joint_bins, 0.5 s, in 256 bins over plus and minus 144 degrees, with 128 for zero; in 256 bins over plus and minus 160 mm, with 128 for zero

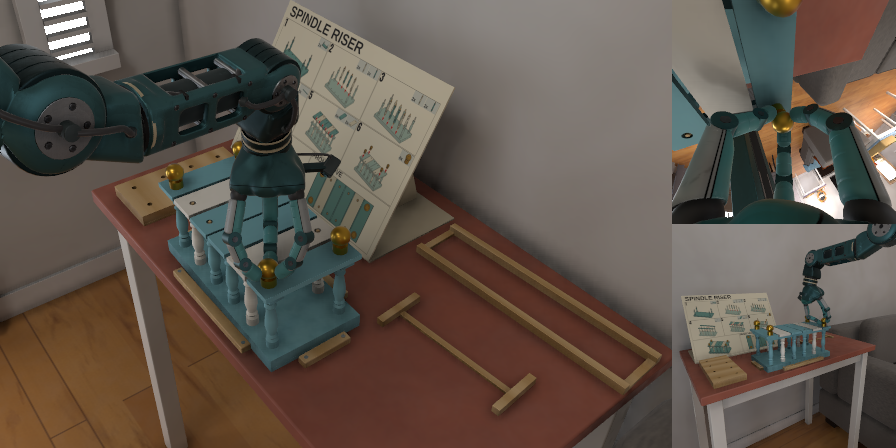R joints -83 41 42 9 -75 134, 166 469 163, 27 -37 -89, 54 -71 46, 20, tips 0 -19 152, 15 8 151, -17 10 153. Torso joints 823. Base. Camera 609 -45 763, -44 65 -62, 82 57 1

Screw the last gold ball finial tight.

130 132 121 124 134 150 9 128 128 128 129 129 130 129 127 127 128 128 128 128
